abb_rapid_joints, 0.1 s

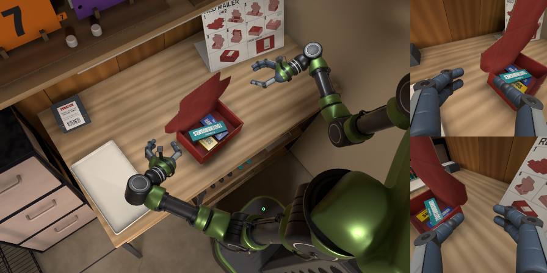R joints 31 6 89 69 -111 15, 565 -262 1011, 72 53 -46, 61 -80 3, 52, tips 0 -35 146, 12 34 147, -12 35 147. L joints 26 7 89 69 -111 17, 572 225 1012, 66 -57 -48, -66 -75 -2, 52, tips 0 35 145, 12 -34 146, -12 -35 146. Torso joints 745. Base. Camera 188 493 2094, 26 -34 -90, -68 -73 8
T_ROB_R: MoveAbsJ [30.5,6.5,89.4,68.9,-111.3,14.6], vmax, fine, tool0;
T_ROB_R: g_MoveTo 52.2;
T_ROB_R: Set_thumb [0.0,-34.9,145.6];
T_ROB_R: Set_index [11.5,34.1,146.7];
T_ROB_R: Set_middle [-11.5,34.6,146.7];
T_ROB_L: MoveAbsJ [25.6,7.3,89.2,68.7,-111.2,16.7], vmax, fine, tool0;
T_ROB_L: g_MoveTo 51.8;
T_ROB_L: Set_thumb [0.0,34.5,145.3];
T_ROB_L: Set_index [11.5,-34.1,146.4];
T_ROB_L: Set_middle [-11.5,-34.6,146.4];
Set_torso [745.3];
Set_base [0.0,0.0,0.0];

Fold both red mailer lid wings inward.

T_ROB_R: MoveAbsJ [24.6,13.7,78.7,69.5,-111.6,6.9], vmax, fine, tool0;
T_ROB_R: g_MoveTo 52.5;
T_ROB_R: Set_thumb [0.0,-35.4,145.5];
T_ROB_R: Set_index [11.5,34.0,146.9];
T_ROB_R: Set_middle [-11.5,34.8,146.6];
T_ROB_L: MoveAbsJ [24.2,14.6,77.3,69.6,-111.4,7.3], vmax, fine, tool0;
T_ROB_L: g_MoveTo 52.2;
T_ROB_L: Set_thumb [0.0,35.6,145.3];
T_ROB_L: Set_index [11.5,-33.5,146.4];
T_ROB_L: Set_middle [-11.5,-33.6,146.3];
Set_base [-0.2,-0.1,0.0];
